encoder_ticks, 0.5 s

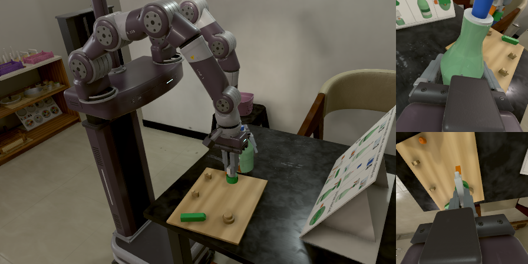R joints -9 51 15 83 -1 30 -80, 511 -119 902, 1 -1 -100, 100 0 1, 12. L joints 8 58 69 58 -54 -71 -4, 453 73 815, 63 -68 -37, -73 -68 1, 82. Torso joints 785. Base. Camera 909 -806 1488, -52 70 -49, 83 55 -10
1945,2629,2217,2994,2037,2391,1134,12,2143,2705,2831,2709,1431,1238,2007,82,785,0,0,2048

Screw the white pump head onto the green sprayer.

1762,2521,2188,3035,2043,2495,1432,0,2143,2704,2831,2710,1431,1239,2009,72,785,0,0,2048
